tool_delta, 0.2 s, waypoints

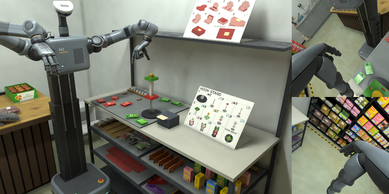R -464 286 1148, 0 100 0, 67 0 -74, 96, tips 17 -13 122, 29 106 123, 6 107 125, -18 107 121. L -39 349 1654, 13 99 5, 90 -14 41, 70, tips 17 12 122, 29 -104 124, 6 -44 75, -13 -40 67. Base. Camera 806, 0 35 94, 100 1 0

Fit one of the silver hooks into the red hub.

R500500500 L492509504502504479484t500489501i498515501m500500500r500500499 B500500500
